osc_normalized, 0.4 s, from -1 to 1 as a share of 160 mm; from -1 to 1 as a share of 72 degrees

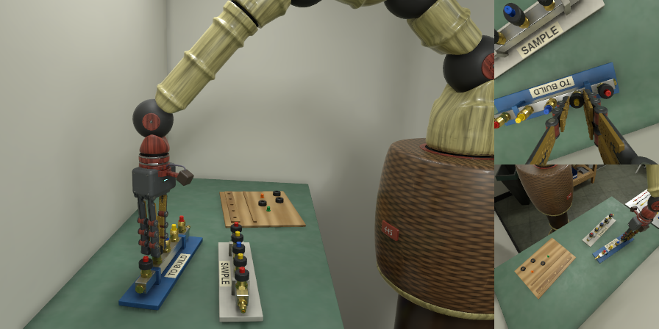R 726 -102 934, 0 0 -100, 64 77 0, 27. Base. Camera 771 769 1333, -27 -93 -24, -96 27 3

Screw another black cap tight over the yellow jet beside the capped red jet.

[-0.005, 0.004, -0.002, -0.002, 0.002, -0.656, 0.67, 0.000, 0.000, 0.000]
